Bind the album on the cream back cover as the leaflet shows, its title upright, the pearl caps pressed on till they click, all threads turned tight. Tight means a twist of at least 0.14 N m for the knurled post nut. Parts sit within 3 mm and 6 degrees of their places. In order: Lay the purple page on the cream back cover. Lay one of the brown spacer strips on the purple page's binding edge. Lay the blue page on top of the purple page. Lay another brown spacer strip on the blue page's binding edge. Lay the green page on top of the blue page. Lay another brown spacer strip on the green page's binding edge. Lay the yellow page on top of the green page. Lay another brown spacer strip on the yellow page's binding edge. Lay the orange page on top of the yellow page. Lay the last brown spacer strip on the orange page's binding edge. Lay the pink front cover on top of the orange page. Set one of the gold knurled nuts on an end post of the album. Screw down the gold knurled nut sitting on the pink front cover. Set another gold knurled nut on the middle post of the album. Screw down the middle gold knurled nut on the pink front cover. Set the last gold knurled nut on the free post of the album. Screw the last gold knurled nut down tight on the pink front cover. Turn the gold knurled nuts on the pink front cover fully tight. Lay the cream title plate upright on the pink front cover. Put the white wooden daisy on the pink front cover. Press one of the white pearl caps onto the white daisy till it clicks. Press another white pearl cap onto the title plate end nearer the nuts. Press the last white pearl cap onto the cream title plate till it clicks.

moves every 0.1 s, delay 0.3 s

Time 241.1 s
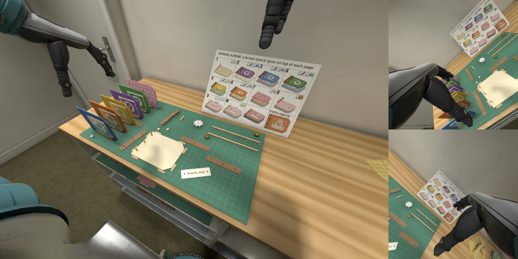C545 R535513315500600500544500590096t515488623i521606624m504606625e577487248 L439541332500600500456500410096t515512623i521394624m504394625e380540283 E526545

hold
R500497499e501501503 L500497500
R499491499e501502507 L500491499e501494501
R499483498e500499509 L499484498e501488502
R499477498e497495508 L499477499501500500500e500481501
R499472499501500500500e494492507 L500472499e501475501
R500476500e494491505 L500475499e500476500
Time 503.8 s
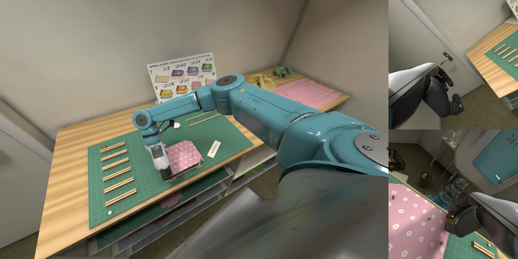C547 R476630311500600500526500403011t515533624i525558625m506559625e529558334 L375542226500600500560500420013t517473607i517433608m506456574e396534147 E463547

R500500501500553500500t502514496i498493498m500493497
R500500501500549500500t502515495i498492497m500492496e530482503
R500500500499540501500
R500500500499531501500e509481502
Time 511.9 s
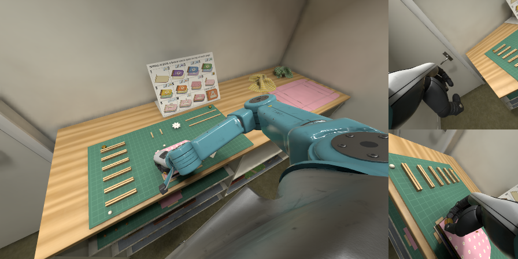C547 R477630312500600499434500575011t515533625i524559625m507559625e555574332 L375542226500600500560500420013t517473607i517433608m506456574e396534147 E463547

hold
hold
R500500500500497499500t502512496i499495498m500495498e500495503
R500499500500491500500t500503500i500499500m500499500e505492506
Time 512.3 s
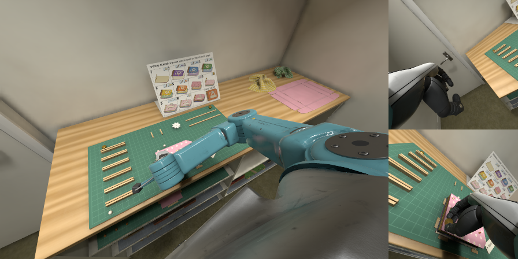C547 R477630312499600500474500597011t515533625i524559625m507559625e545582327 L375543226500600500560500420013t517473607i517433608m506456574e396534147 E463547

R500499500500473500500t500499500i500501500m500501500
R500499500500455500500t500499500i500501500m500501500
R500499500500446500500t500498500i500502500m500502500e542466516
R500500500500444500500i500502500m500503500
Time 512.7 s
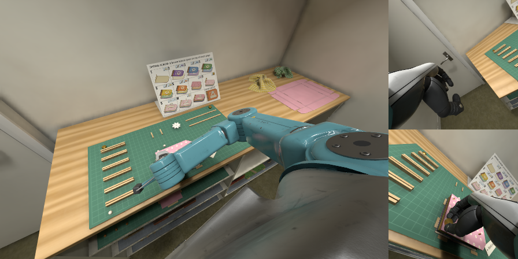C547 R477630312500600500468500595013t515532625i524560626m507559625e546580328 L375543226500600500560500420013t517473607i517433608m506456574e396534147 E463547

R501500499499444500500t499497499i500504499m500504499
R501500499499445500500i500503500m500503500e516462509
R500499500499454501500t500499499
R499499501499464501500e491465509
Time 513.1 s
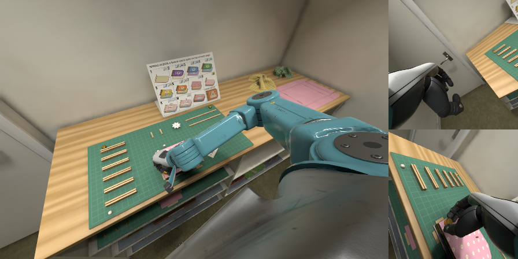C547 R476629311500600501413500550017t515530625i524562626m507562625e561568334 L375542226500600500560500420013t517473607i517433608m506456574e396534147 E463547

R500500500499468500500
R500500501500470500500
R499500502500473500500e482484503
R499500502500473500500t500501501e492507500
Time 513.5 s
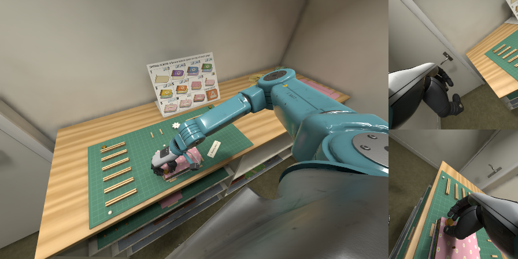C547 R477630311500600500401500484022t515528624i524565626m507565625e563554338 L375542226500600500560500420013t517473607i517433608m506456574e396534147 E463547

R500500500500473500500e497522498
R501500499500468499500t500501500
R500500499500457499500
R499500500500448500500
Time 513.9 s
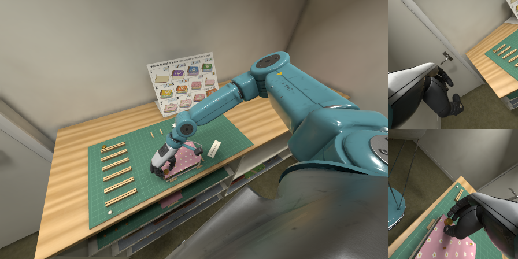C547 R477629312500600500414500450022t515528624i524565626m507565625e557547340 L375542226500600500560500420013t517473607i517433608m506456574e396534147 E463547

R499500500500445500500
R500500499500444500500
R500500499500444500500e450501489
R500501500501444500500
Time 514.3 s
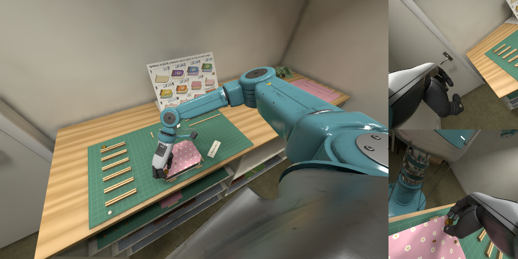C547 R477629312500600500462500408021t515529624i524565626m507565625e548555338 L375542226500600500560500420013t517473607i517433608m506456574e396534147 E463547

R500501501502444499500e455495485
R500501501502444499500
R499500501502444500500e466492485
R500500501501453500500
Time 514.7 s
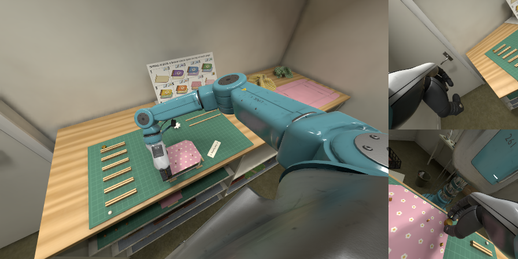C547 R477629311499600498542499409021t515529624i524565626m507565625e529557334 L375542226500600500560500420013t517473607i517433608m506456574e396534147 E463547

R500500501501474500500
R500500501501491500500
R500500501
hold
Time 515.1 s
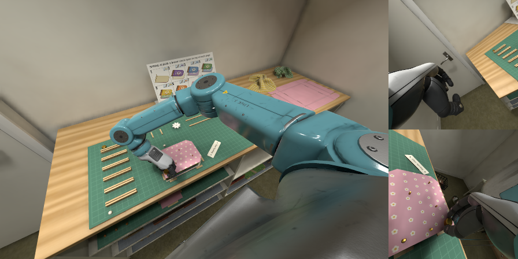C547 R476629311500600499593500464021t515529624i524565626m507565625e515555329 L375542226500600500560500420013t517473607i517433608m506456574e396534147 E463547

R500500500501501500500t500504500i500494500m500495500
R500501500500502500500t500505500
R500501500500502500500t500502500i500493500m500494500
R500501500500503500500t500499500i500493500m500497500
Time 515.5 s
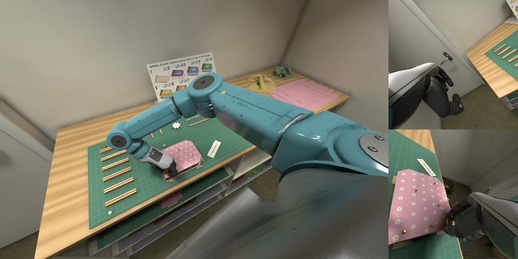C547 R477629311500600499596500472021t515529624i524565626m507565625e514554328 L375542226500600500560500420013t517473607i517433608m506456574e396534147 E463547

R500500500500505500500t501506499i499497499m500498499
R500501500500509500500t502513496i498496497m499496497
R500501500500518500500t502516495i498495497m499494497
R500500500500535500500t501512497i499495498m500495498e516503508
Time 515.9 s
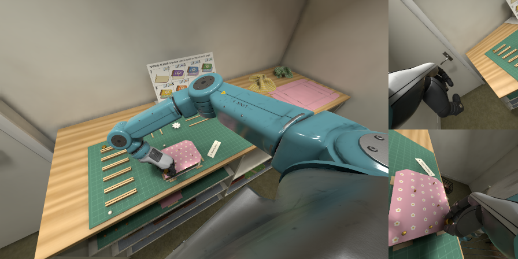C547 R477629311500600500595500469015t515530625i525559627m507560626e514555328 L375542226500600500560500420013t517473607i517433608m506456574e396534147 E463547

R500500499500548500500
R500500500500553500500e534504514
R500500500499554500500
R500500500499555500500i499494498e546501514
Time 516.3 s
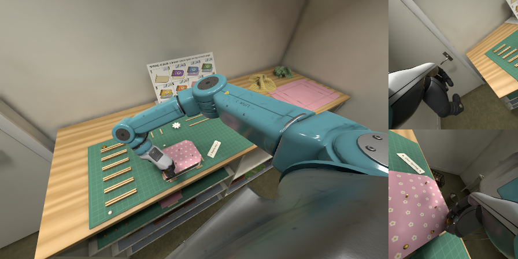C547 R477630311500600500582500442012t515533624i524559625m506560625e518556330 L375542226500600500560500420013t517473607i517433608m506456574e396534147 E463547

R500500500500554501500t502512496m499494497
R500501500500554501500t502513496i498493498e549497509
R500501500499554500500t502514495m499493497
R500500501499553500500t502515495i498492497
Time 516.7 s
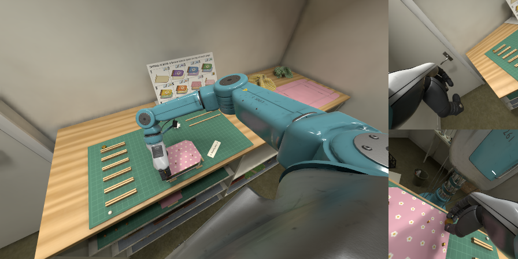C547 R476630311500600500516500401012t514532624i524559625m507560625e534557336 L375542226500600500560500420013t517473607i517433608m506456574e396534147 E463547

R500500501500549501500e530481503
R499500501500540501500
R499500501500531501500e507481502
R500500500499527500500
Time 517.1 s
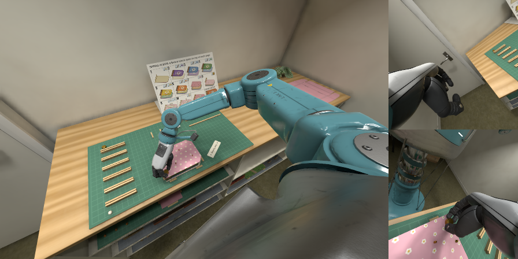C547 R477630311501600500441500419011t515533624i524559626m506560625e554555339 L375542226500600500560500420013t517473607i517433608m506456574e396534147 E463547

R500500499499528500500
R500500499499531500500t502513496
R500500499500534500500t502510497i498495498m500494498
R500501500500537500500t502512496i498494498
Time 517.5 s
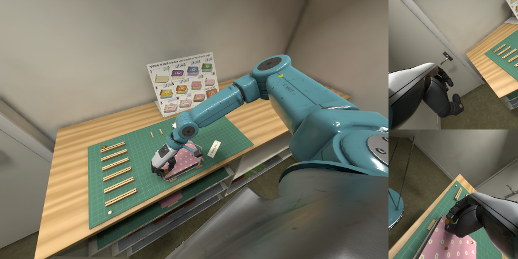C547 R477630312500600500409500458011t515533624i524559625m506560625e559547339 L375542226500600500560500420013t517473607i517433608m506456574e396534147 E463547

R499501501500545500500t503514496i498493498m500493497e499532492
R499500501500552500500m500492497
R499500501501555500500
R500500501501555500500i499492497e462534489
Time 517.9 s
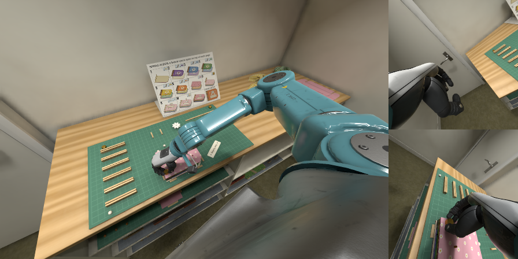C547 R477630311500600500400500506012t514533624i524559625m506560625e565558337 L375542226500600500560500420013t517473607i517433608m506456574e396534147 E463547

R500501501501555500500
R500501500500550499500
R501500499500531499500
hold
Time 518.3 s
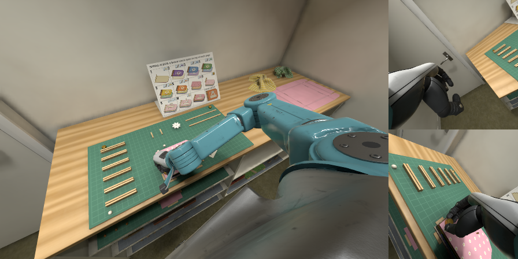C547 R476630311500600499433500574011t515533624i524559625m506560625e555572333 L375542226500600500560500420013t517473607i517433608m506456574e396534147 E463547

R501500500501502499500
hold
Rt501510497i498496499m500495498
Rt501507498i499497499m500497498
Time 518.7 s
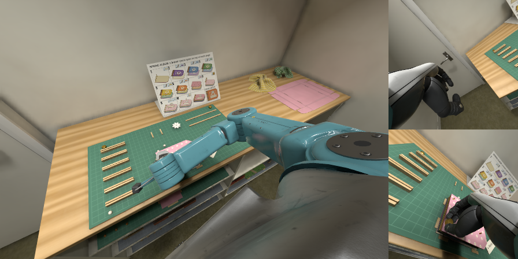C547 R477630311499600500474500596011t514533624i524558625m506560625e545581328 L375542226500600500560500420013t517473607i517433608m506456574e396534147 E463547

R500500500500497500500t500502500i500499500m500499500e501495503
R500499500500489500500t500499500i501500500m500501500
R500499500500471500500t500499500i500501500m500501500
R500499500500454500500t500499500i500502500m500502500
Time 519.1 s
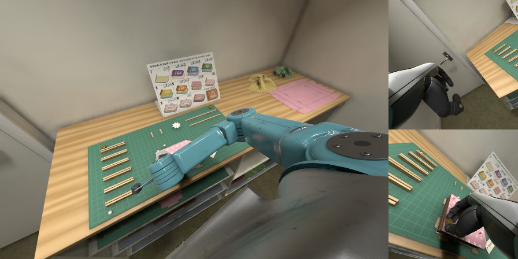C547 R477630311500600500474500596012t514532624i524559626m506560625e544581328 L375542226500600500560500420013t517473607i517433608m506456574e396534147 E463547

R501499500500446500500t500498500i500502500m500502500e543465515
R501500500500444500500t500497500i500503500m500503500
R501500500499444500500
R500500500499446500500t500500499i500503500
